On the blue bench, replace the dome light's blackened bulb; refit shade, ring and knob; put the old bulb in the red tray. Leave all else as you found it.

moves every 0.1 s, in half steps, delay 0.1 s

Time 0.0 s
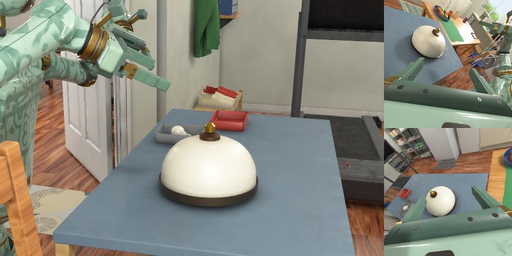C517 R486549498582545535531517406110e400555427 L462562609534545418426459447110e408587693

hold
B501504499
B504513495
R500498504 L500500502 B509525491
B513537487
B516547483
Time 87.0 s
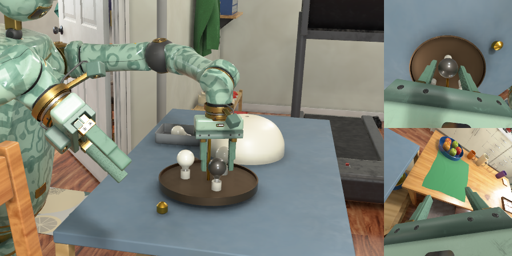C517 R477573430575561473517444419080e374562416 L517615537500600500400500501054e481555600

L498498500500596498487
L500498502500520500500
L498498500500440502500
L498498500500400500500
L498500500500394502500e500514502
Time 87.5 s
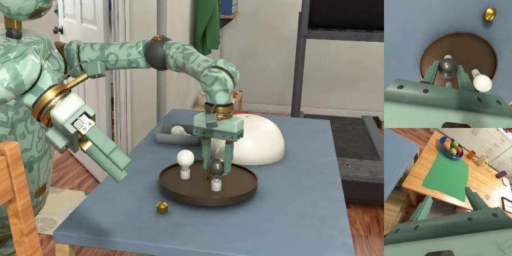C517 R477574430575561473517444419080e374562416 L517615537500600500408500539044e481554600

L498500500498394502500
L500500500498392502500
L500500500500392502500
L498500500500392502500
L500500500498392502500
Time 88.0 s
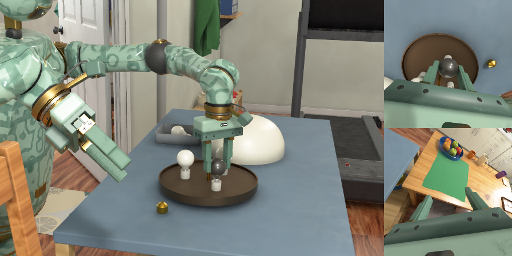C517 R477573430575561473517444419080e374562416 L517615537500600500417500444044e481557600

L500500502498400502500e502518502
L498500502500438500500
L498500500500478500500
hold
L498500500500500500500
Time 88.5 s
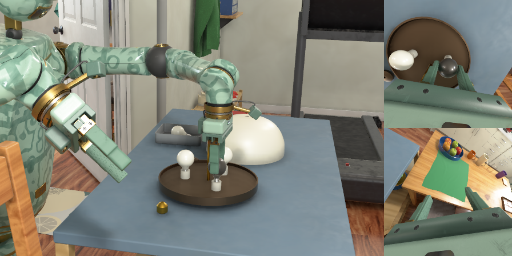C517 R477574430575561473517444419080e374562416 L517615537500600500471500404044e481559601

hold
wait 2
L500498500
L500496500
L500492500
L498490500
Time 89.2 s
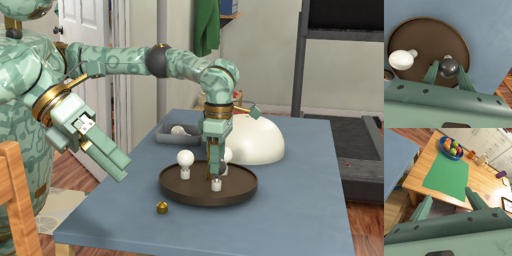C517 R477574430575561473517444419080e374562416 L517614537500600500471500404044e481559600

L498492500
L498492502
L500494502
hold
hold
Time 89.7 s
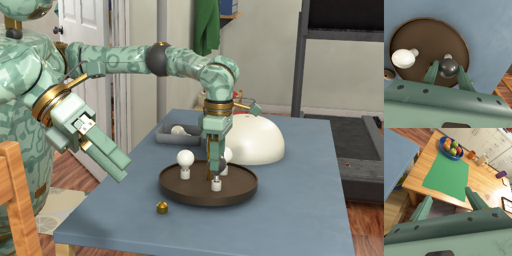C517 R477573430575561473517444419080e374562416 L517613537500600500471500404044e481558601

hold
L498472500
L498444500
L499426504
L500420512500500498500
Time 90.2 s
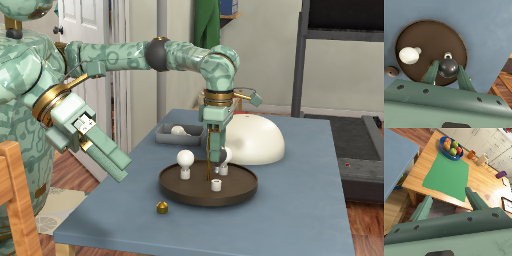C517 R477573430575561473517444419080e374562416 L517605537500600500471500404044e481555600

L503420530499500496500
L506426548499498494500
L507440570498498490500
L510456588498498486500
L512470601496498485500
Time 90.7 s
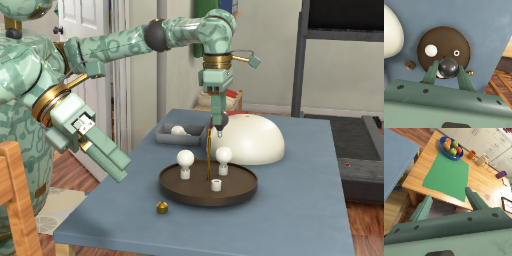C517 R477574430575561473517444419080e374562416 L519587549507600499472501404044e480543610

L515478607496498485500
L515482607497498484500
L513484605497498484500
L513484607497498484500
L515486609497496484500
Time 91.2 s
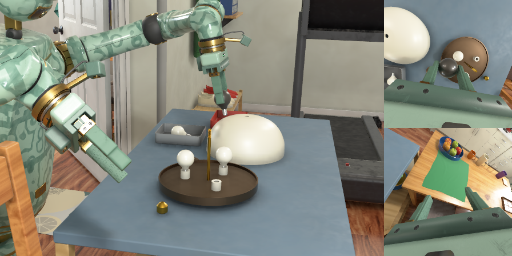C517 R477574430575561473517444419080e374562416 L522581578522597495474501403044e475542639

L515492607497496484500
L515496607497498484500
L513500607497498484500
L513506607497498484500
L513512607496498485500
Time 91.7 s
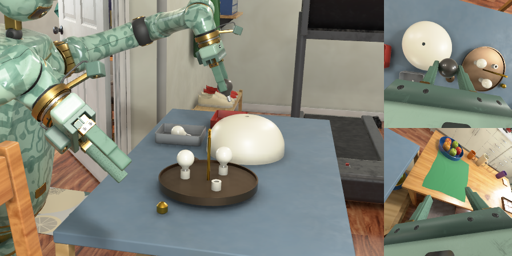C517 R477573430575561473517444419080e374562416 L526580607537593493477502403044e462546663

L515516607496496485500
L515520605497496484500
L512524603497498484500
L512528603497498484500
L512532603496496485500
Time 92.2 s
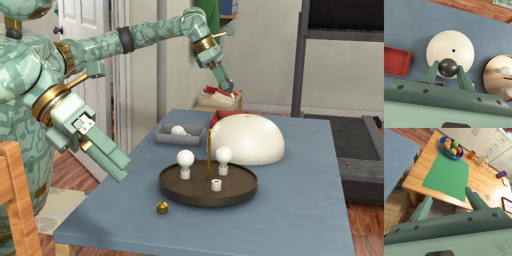C517 R477573430575561473517444419080e374562416 L530586635550586491479502402044e446555679

L514536601495496483500
L514540599495498483500
L511542597497498484500
L512544597497498484500
L512544597496498485500
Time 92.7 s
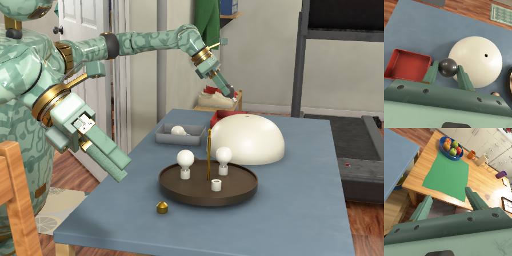C517 R477573430575561473517444419080e374562416 L533596662562578489481502402044e430562687

L512544597496498485500
L511544595497498484500
L511546593498496486500
L510548586496496486500
L509548571496498488500
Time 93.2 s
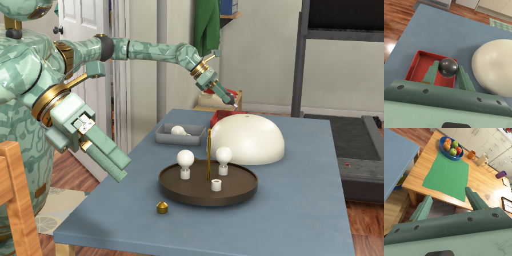C517 R477573430575561473517444419080e374562416 L536609687572568488483500401044e424564689

L506546550499498492500
L504540526
L502524510502500498500
hold
L498500498
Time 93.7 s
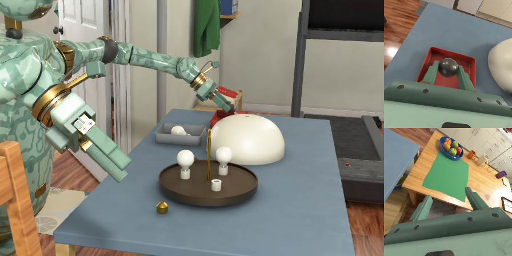C517 R477573430575561473517444419080e374562416 L537619696575564487483500401044e427566688

hold
hold
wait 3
L500498498
L501498496498500500500
hold
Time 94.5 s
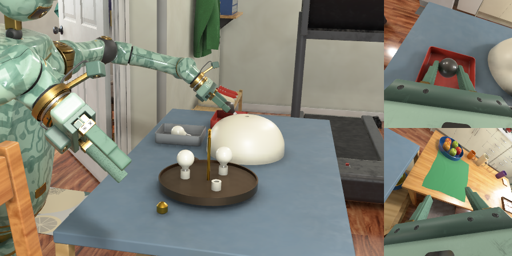C517 R477573430575561473517444419080e374562416 L537619696575564487483500401044e426566688

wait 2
L498500498
L499502494
L499504492
L500506490
L500506490
